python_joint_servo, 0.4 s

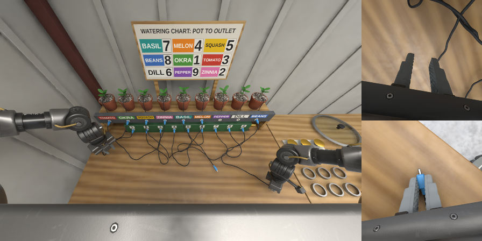R joints 58 62 -116 102 -61 -29 81, 245 -520 20, -23 -28 -93, -77 64 0, 12. L joints 82 56 -116 111 -62 -21 13, 420 405 132, 7 8 -99, 77 -64 0, 27. Torso joints 912. Base. Head 0 52. Camera 126 0 781, 62 0 -79, 0 -100 0
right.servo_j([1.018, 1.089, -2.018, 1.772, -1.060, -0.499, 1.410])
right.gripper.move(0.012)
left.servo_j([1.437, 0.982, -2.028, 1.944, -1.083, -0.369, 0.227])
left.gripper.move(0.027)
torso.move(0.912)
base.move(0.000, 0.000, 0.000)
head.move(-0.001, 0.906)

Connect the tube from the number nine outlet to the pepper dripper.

right.servo_j([1.112, 1.200, -1.977, 1.943, -1.165, -0.499, 1.432])
right.gripper.move(0.000)
left.servo_j([1.437, 0.982, -2.028, 1.943, -1.082, -0.369, 0.226])
